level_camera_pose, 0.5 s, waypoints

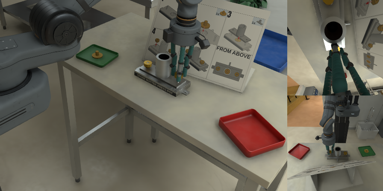R 153 657 988, 0 100 0, 11 0 99, 29. Base. Camera 722, 3 61 79, 100 -4 0
R538664497500600500511500599029 B500500500

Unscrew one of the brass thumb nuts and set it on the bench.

R540662486500600500587500550000 B500499500
